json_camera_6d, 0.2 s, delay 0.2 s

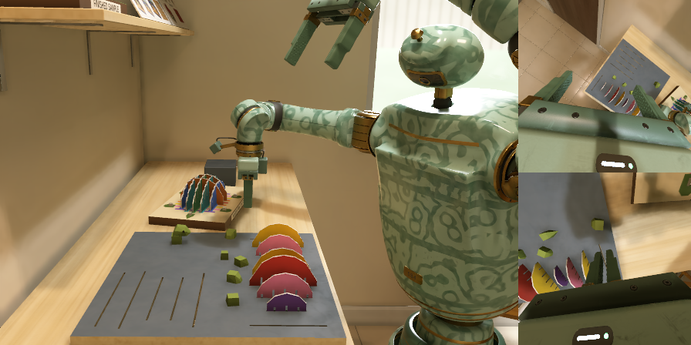R -28 73 1196, -3 96 26, 2 -26 97, 8. L 81 -176 731, -49 87 -1, -43 -24 87, 110. Base. Camera 490, 2 -97 -26
{"right": {"position": [-0.028, 0.073, 1.196], "rotation": [-0.999, -0.031, 0.013, 0.021, -0.261, 0.965], "gripper": 0.008}, "left": {"position": [0.081, -0.176, 0.731], "rotation": [-0.758, -0.431, -0.490, -0.429, -0.236, 0.872], "gripper": 0.110}, "base": [0.000, 0.000, 0.000]}

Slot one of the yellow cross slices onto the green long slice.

{"right": {"position": [0.008, 0.100, 1.140], "rotation": [-1.000, -0.021, -0.017, -0.011, -0.256, 0.967], "gripper": 0.009}, "left": {"position": [0.081, -0.176, 0.731], "rotation": [-0.758, -0.431, -0.490, -0.429, -0.237, 0.872], "gripper": 0.110}, "base": [0.000, 0.000, 0.000]}
